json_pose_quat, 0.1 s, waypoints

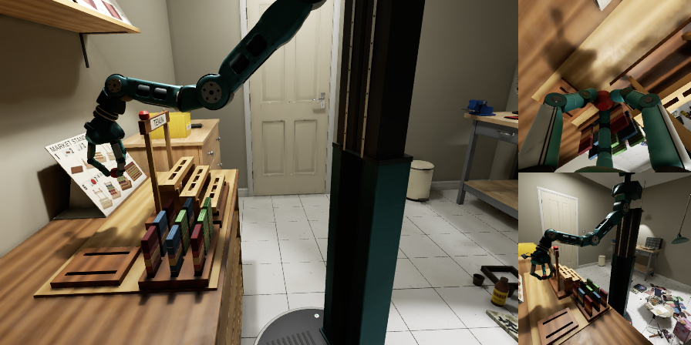R 608 -194 211, -6 -4 -100, -100 -7 6, 24, tips 0 -21 151, 15 9 150, -19 11 151. Base. Camera 418 712 472, -25 -91 -32, -96 28 -3
{"arm": {"position": [0.608, -0.194, 0.211], "rotation": [0.036, 0.732, -0.680, -0.007], "gripper": 0.024, "thumb": [0.000, -0.021, 0.151], "index": [0.015, 0.009, 0.150], "middle": [-0.019, 0.011, 0.151]}, "base": [0.000, 0.000, 0.000]}

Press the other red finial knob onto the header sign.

{"arm": {"position": [0.600, -0.241, 0.249], "rotation": [0.033, 0.712, -0.701, -0.012], "gripper": 0.010, "thumb": [0.000, -0.012, 0.147], "index": [0.011, 0.006, 0.148], "middle": [-0.006, 0.001, 0.144]}}
